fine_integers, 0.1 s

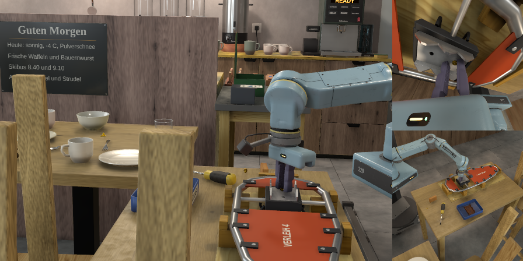R 600 325 75, 1 0 -100, 30 -95 0, 15. Base. Camera 1077 1417 445, -25 -95 -21, -97 25 2
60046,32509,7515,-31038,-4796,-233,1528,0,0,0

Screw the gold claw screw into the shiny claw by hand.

60233,32442,7517,-29976,-9450,-94,2388,-5,-8,-2
